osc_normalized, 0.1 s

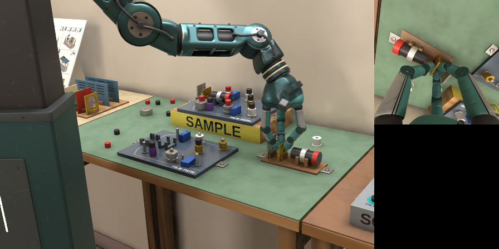R 196 -495 47, 0 0 -100, 51 86 0, 5, tips 0 -14 153, 9 5 153, -7 4 154. Base. Camera -840 -434 480, 93 14 -35, 13 -99 -6

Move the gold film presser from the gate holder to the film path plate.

[0.000, 0.000, 0.000, 0.000, 0.000, 0.000, 1.00, 0.000, 0.022, -0.013, -0.031, -0.016, -0.021, 0.030, -0.016, -0.021, 0.000, 0.000, 0.000]
